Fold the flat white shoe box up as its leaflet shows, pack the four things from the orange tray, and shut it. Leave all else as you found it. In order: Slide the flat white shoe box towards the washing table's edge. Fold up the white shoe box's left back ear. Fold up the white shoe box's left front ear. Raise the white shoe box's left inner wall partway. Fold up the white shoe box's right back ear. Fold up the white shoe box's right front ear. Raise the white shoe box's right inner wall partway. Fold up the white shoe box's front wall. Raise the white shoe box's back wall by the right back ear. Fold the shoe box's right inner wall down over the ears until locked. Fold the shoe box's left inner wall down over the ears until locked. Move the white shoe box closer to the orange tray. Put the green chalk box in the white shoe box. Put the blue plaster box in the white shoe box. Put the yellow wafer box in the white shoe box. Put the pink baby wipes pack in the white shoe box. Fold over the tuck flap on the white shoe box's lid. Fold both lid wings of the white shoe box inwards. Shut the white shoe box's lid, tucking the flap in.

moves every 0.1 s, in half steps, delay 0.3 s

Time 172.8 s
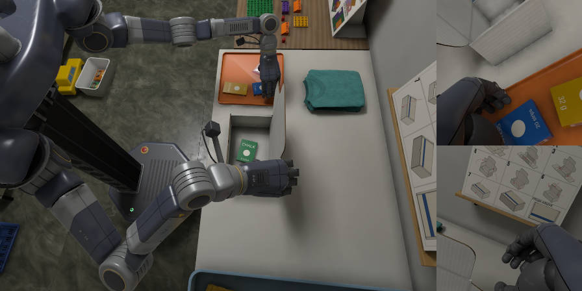C567 R518646293530589534595471491026t515526624i521567625m504567625r487568622l473570609e429658240 L525722404500600500492500600077t515499625i521407625m504408625r488407622l472405607e451666427

Lt500497500i500504500m500504501r500504500l500504501
Lt500489500i500512500m500512500r500512500l500511502
Li500512500m500512500r500512500l500511502
L497502501t500490500i500512500m500512500r500512500l500509501
Lt500490500i500505500m500505500r500505500l500505500
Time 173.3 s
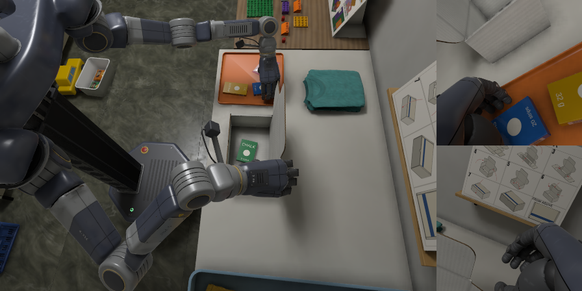C567 R518646293530589534595471491026t515526624i521567625m504567625r487568622l473570609e429658240 L525721404500600500492500600074t515498625i521410625m504409625r488409622l472408608e451666427

Lt500502500i500505500m500499500r500501500l500504500
Lt500497500i500502500m500501500r500501500l500503500
Lt500488499i499506500m500503500
Lt501478497i499510499m500506499r500502500
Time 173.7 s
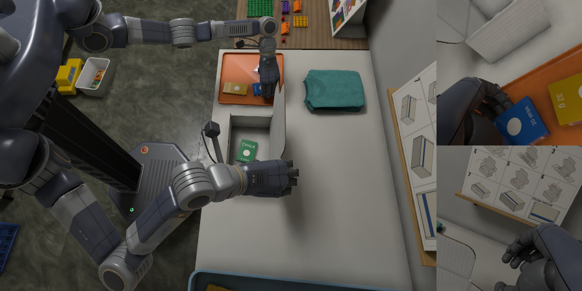C567 R518646293530589534595471491026t515526624i521567625m504567625r487568622l473570609e429658240 L525721404500600500492500600056t515490625i521420625m504419625r488420622l472421609e451666427

Lt501478497i499511499r500503499
L497494501t501478496i500514498m500509498l500503500
L497456501i500515498r500504499l500504500e504486513
L496416498t500479497e502478523
L486400493500498500500
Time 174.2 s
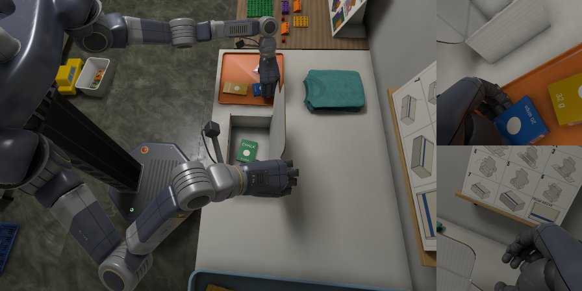C567 R518646293530589534595471491026t515526624i521567625m504567625r487568622l473570609e429658240 L525721404500600500492500600052t516487625i521420626m504420625r487421621l472423610e451666427

L474410485500492500500
L471434483500480500500t500477496i500513498m500507499
L471460483499470502500
L467474481499464502500
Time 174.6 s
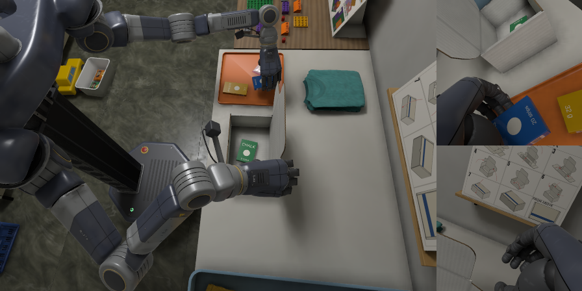C567 R518646293530589534595471491026t515526624i521567625m504567625r487568622l473570609e429658240 L523705403500600501491499600052t516488625i521421626m504421625r487422621l472426610e449665433

L462476477500464500500
L461480471500464500500
L461482467500464500500e465532503
L464486460500464500500e471528499
